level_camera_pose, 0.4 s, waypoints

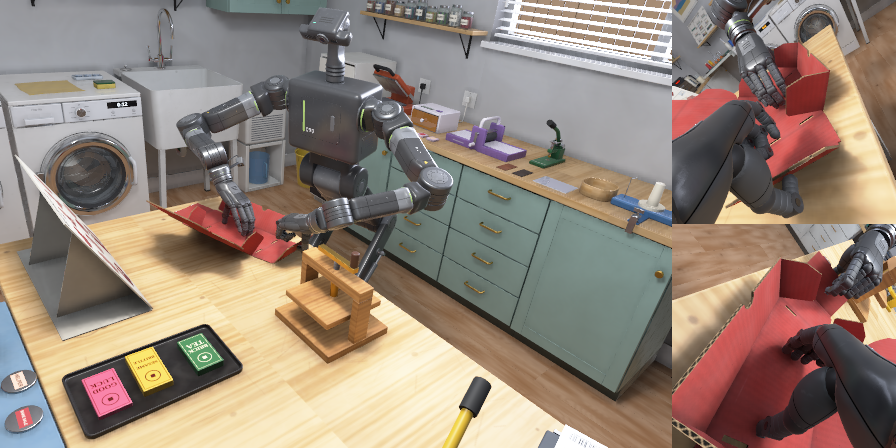R -233 726 1348, -5 99 -10, 83 -2 -56, 85, tips 15 -5 124, 21 95 125, 4 95 125, -12 97 122, -28 97 106. L -65 705 1223, -24 96 16, 80 29 -53, 30, tips 16 -16 107, 16 -78 108, 6 -43 74, -10 -40 67, -21 -39 60. Base. Camera 1522, 4 46 89, 100 -10 0
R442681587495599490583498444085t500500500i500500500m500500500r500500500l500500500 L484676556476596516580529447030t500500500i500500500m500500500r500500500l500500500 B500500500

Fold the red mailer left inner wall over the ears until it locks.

R441685588495599490583498445071t500504501i501500500 L478667559480597513581523446030t501500500
